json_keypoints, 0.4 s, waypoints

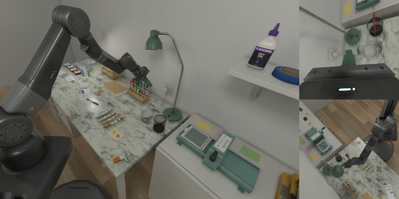R 554 -511 268, 3 -67 -74, -69 53 -50, 0. Camera -288 -462 774, 80 -5 -60, -1 -100 7
{"arm": {"points": [550.4, -430.5, 357.2, 560.7, -516.1, 273.2, 547.0, -505.6, 263.1]}}

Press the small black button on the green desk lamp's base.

{"arm": {"points": [528.3, -508.3, 275.5, 535.6, -588.3, 185.8, 529.6, -573.2, 174.1]}}
